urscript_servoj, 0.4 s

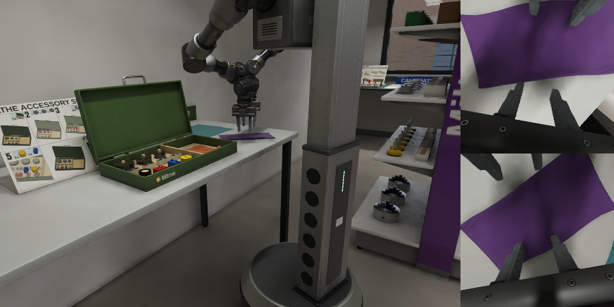R joints 74 10 -123 86 -47 -8 38, 438 -78 62, -8 13 -99, 80 60 2, 44. L joints 59 6 -106 95 -66 -38 121, 366 15 62, 11 -10 -99, -80 -60 -2, 44. Torso joints 943. Base. Camera -723 967 391, 75 -59 -30, -62 -78 -2
servoj([1.2840, 0.1736, -2.1476, 1.4973, -0.8133, -0.1312, 0.6644]) # right
rq_move(152) # right
servoj([1.0254, 0.1048, -1.8491, 1.6619, -1.1491, -0.6711, 2.1127]) # left
rq_move(152) # left
set_torso([0.943])
set_base([0.000, 0.000, 0.0000])

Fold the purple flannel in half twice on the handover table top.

servoj([1.2708, 0.0967, -2.1546, 1.3455, -0.8535, -0.0296, 0.3852]) # right
servoj([0.9804, 0.0457, -1.7947, 1.5439, -1.1742, -0.6905, 2.3021]) # left
set_torso([0.944])
set_base([0.000, 0.000, -0.0006])
